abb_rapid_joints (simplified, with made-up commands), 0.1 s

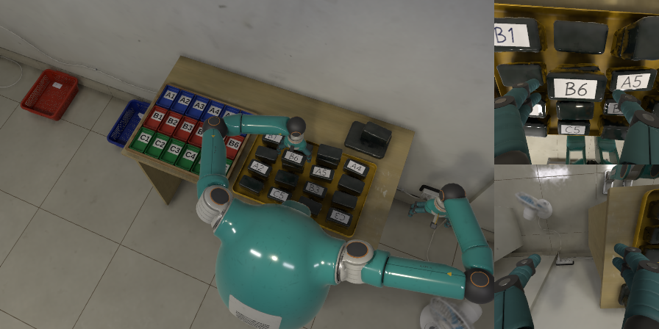R joints 77 110 -73 118 102 -75 -63, 349 -444 212, 0 -1 -100, 1 100 -1, 110, tips 0 -64 146, 12 63 146, -12 63 146. L joints 80 47 -68 102 -101 88 -20, 452 109 117, 0 0 -100, -1 -100 0, 110, tips 0 64 146, 12 -63 146, -12 -63 146. Torso joints 467. Base. Camera -323 -130 1753, 36 22 -90, 40 -91 -6
T_ROB_R: MoveAbsJ [77.1,110.0,-73.0,118.3,102.1,-74.7,-63.0], v10, fine, tool0;
T_ROB_R: g_MoveTo 110.4;
T_ROB_R: Set_thumb [0.0,-64.1,145.7];
T_ROB_R: Set_index [11.5,63.3,146.4];
T_ROB_R: Set_middle [-11.5,63.3,146.4];
T_ROB_L: MoveAbsJ [80.0,47.2,-67.5,102.2,-100.7,88.2,-19.7], v10, fine, tool0;
T_ROB_L: g_MoveTo 110.2;
T_ROB_L: Set_thumb [0.0,64.3,145.7];
T_ROB_L: Set_index [11.5,-63.0,146.4];
T_ROB_L: Set_middle [-11.5,-63.0,146.4];
Set_torso [466.8];
Set_base [0.0,0.0,0.0];

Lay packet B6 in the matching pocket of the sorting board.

T_ROB_R: g_MoveTo 110.7;
T_ROB_R: Set_thumb [0.0,-64.4,145.6];
T_ROB_R: Set_index [11.5,63.6,146.4];
T_ROB_R: Set_middle [-11.5,63.6,146.3];
T_ROB_L: MoveAbsJ [78.3,46.3,-68.7,101.2,-102.9,86.4,-20.1], v150, fine, tool0;
T_ROB_L: g_MoveTo 110.4;
T_ROB_L: Set_index [11.5,-63.3,146.3];
T_ROB_L: Set_middle [-11.5,-63.3,146.3];
